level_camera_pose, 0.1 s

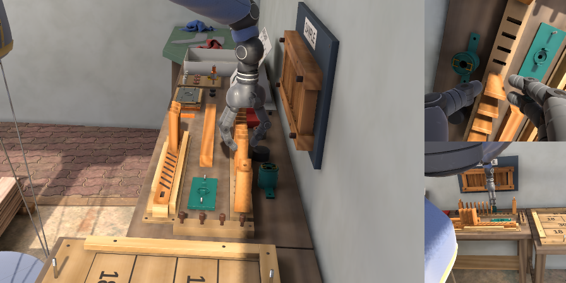R 112 575 1294, 0 100 0, -97 0 -24, 42, tips 0 -33 177, 15 31 178, -15 32 178. Base. Camera 698, 2 41 91, 100 -4 0
R528644573500600500403500476042t500500500i500500500m500500500 B500500500

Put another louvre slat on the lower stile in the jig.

R528644574500600500403500477036t500504499i500497500m500496500
